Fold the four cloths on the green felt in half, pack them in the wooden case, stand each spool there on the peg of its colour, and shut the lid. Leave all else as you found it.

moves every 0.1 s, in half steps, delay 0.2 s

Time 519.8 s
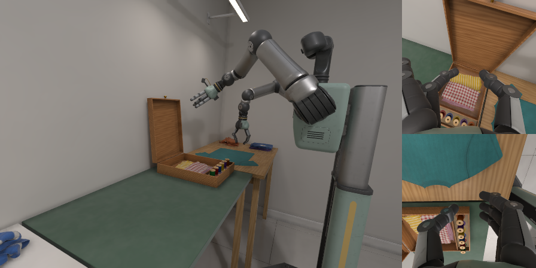C510 R574562577500600500591500459040t500471645i523528647m500528646r477528647e638464601 L492500547423562517521498598039t500529645i523398629m500472647r477401633e558435464

L448464520506514515500e457524491
L444470522505512513500r500496496e467524497
L442474523504508512500e469532505
L441476526505508509500e470536511
L445482524504508507500e477532512
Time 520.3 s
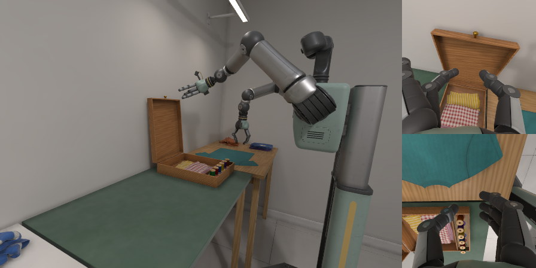C510 R574562577500600500591500459040t500471645i523528647m500528646r477528647e639464601 L477489554418548530534500594039t500529645i523398629m500472647r477399631e550438461

L454486519504506507500e480530513
L465490516504504507500e480530513
L476492510e485526510
L488496502501502502500
hold
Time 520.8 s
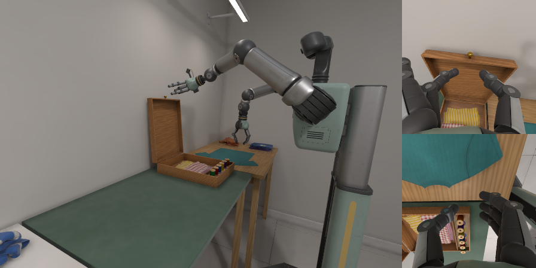C510 R574562577500600500591500459040t500471645i523528647m500528646r477528647e639464601 L463485561417542536540500592039t500529645i523398629m500472647r477397629e543446463

hold
hold
hold
hold
L497500499t500499500m500501500
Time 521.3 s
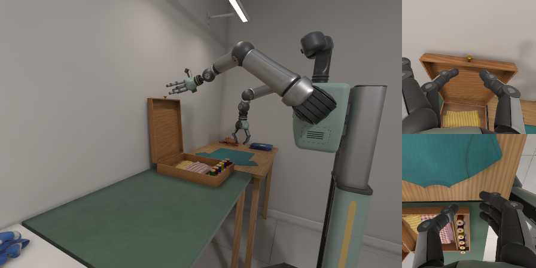C510 R574562577500600500591500459040t500471645i523528647m500528646r477528647e639464601 L462484562417541537541500591039t500529645i523398629m500472647r477397629e542447463

L492502502t500496499i500501501m500506499r500501501
L484504504t500498500i500499500m500501500r500500501
L480506506t500497499m500503499
L480506506t500493499i500504503m500509498r500504503
L483508507t500499500i500501500m500500501r500501500
